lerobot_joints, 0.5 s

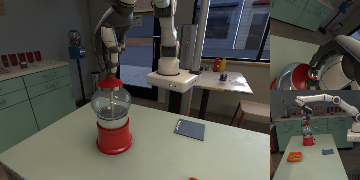R joints -20 45 47 -86 141 67, 691 101 329, 0 0 -100, -29 -96 0, 39, tips 21 36 176, 33 96 178, 9 96 177, -14 57 93, -30 56 85. Torso joints 589. Base. Camera 1019 505 450, -70 -61 -38, -65 76 -1
{"j1.pos": -19.8, "j2.pos": 44.5, "j3.pos": 47.0, "j4.pos": -85.8, "j5.pos": 141.4, "j6.pos": 66.7, "grip.pos": 28, "thumb_x.pos": 21.3, "thumb_y.pos": 36.4, "thumb_z.pos": 176.3, "index_x.pos": 33.3, "index_y.pos": 96.3, "index_z.pos": 177.9, "middle_x.pos": 8.7, "middle_y.pos": 96.4, "middle_z.pos": 177.4, "ring_x.pos": -13.8, "ring_y.pos": 56.9, "ring_z.pos": 93.4, "little_x.pos": -29.9, "little_y.pos": 55.7, "little_z.pos": 84.9, "t1.pos": 588.6, "forward.pos": 0.0, "left.pos": 0.0, "turn_left.pos": 0.0}

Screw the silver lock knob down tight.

{"j1.pos": -21.2, "j2.pos": 27.2, "j3.pos": 74.3, "j4.pos": -67.7, "j5.pos": 99.2, "j6.pos": 69.1, "grip.pos": 28, "thumb_x.pos": 21.1, "thumb_y.pos": 36.9, "thumb_z.pos": 176.4, "index_x.pos": 33.8, "index_y.pos": 96.2, "index_z.pos": 177.9, "middle_x.pos": 8.7, "middle_y.pos": 96.4, "middle_z.pos": 177.4, "ring_x.pos": -13.8, "ring_y.pos": 57.0, "ring_z.pos": 94.0, "little_x.pos": -29.6, "little_y.pos": 55.9, "little_z.pos": 84.3, "t1.pos": 588.6, "forward.pos": 0.0, "left.pos": 0.0, "turn_left.pos": 0.0}
